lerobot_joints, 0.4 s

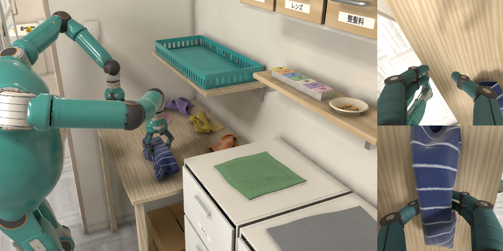R joints 83 22 -77 68 79 -81 -117, 502 -3 71, 0 -1 -100, -100 0 0, 45, tips 0 -37 146, 12 25 146, -12 25 147. L joints 110 72 -124 114 -81 51 24, 402 282 124, 0 -1 -100, 87 -49 0, 44, tips 0 31 146, 12 -30 147, -12 -30 147. Torso joints 485. Base. Camera 87 -1371 868, 34 84 -43, 92 -39 -3
{"right_j1.pos": 82.8, "right_j2.pos": 22.1, "right_j3.pos": -76.5, "right_j4.pos": 68.2, "right_j5.pos": 79.5, "right_j6.pos": -81.0, "right_j7.pos": -117.3, "right_grip.pos": 36, "right_thumb_x.pos": 0.0, "right_thumb_y.pos": -37.4, "right_thumb_z.pos": 145.7, "right_index_x.pos": 11.5, "right_index_y.pos": 25.4, "right_index_z.pos": 146.5, "right_middle_x.pos": -11.5, "right_middle_y.pos": 24.9, "right_middle_z.pos": 146.9, "left_j1.pos": 109.5, "left_j2.pos": 71.9, "left_j3.pos": -123.5, "left_j4.pos": 113.6, "left_j5.pos": -81.4, "left_j6.pos": 51.4, "left_j7.pos": 24.4, "left_grip.pos": 35, "left_thumb_x.pos": 0.0, "left_thumb_y.pos": 30.9, "left_thumb_z.pos": 145.6, "left_index_x.pos": 11.5, "left_index_y.pos": -29.8, "left_index_z.pos": 146.8, "left_middle_x.pos": -11.5, "left_middle_y.pos": -29.7, "left_middle_z.pos": 146.6, "t1.pos": 484.6, "forward.pos": 0.0, "left.pos": 0.0, "turn_left.pos": 0.0}

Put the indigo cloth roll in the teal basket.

{"right_j1.pos": 80.7, "right_j2.pos": 23.7, "right_j3.pos": -78.0, "right_j4.pos": 74.9, "right_j5.pos": 77.6, "right_j6.pos": -79.7, "right_j7.pos": -112.2, "right_grip.pos": 24, "right_thumb_x.pos": 0.0, "right_thumb_y.pos": -24.9, "right_thumb_z.pos": 143.8, "right_index_x.pos": 11.5, "right_index_y.pos": 16.5, "right_index_z.pos": 144.5, "right_middle_x.pos": -11.5, "right_middle_y.pos": 15.0, "right_middle_z.pos": 144.0, "left_j1.pos": 109.5, "left_j2.pos": 71.8, "left_j3.pos": -123.5, "left_j4.pos": 113.6, "left_j5.pos": -81.4, "left_j6.pos": 51.3, "left_j7.pos": 24.4, "left_grip.pos": 35, "left_thumb_x.pos": 0.0, "left_thumb_y.pos": 30.8, "left_thumb_z.pos": 145.5, "left_index_x.pos": 11.5, "left_index_y.pos": -29.4, "left_index_z.pos": 146.7, "left_middle_x.pos": -11.5, "left_middle_y.pos": -29.6, "left_middle_z.pos": 146.6, "t1.pos": 484.8, "forward.pos": 0.0, "left.pos": 0.2, "turn_left.pos": 0.0}
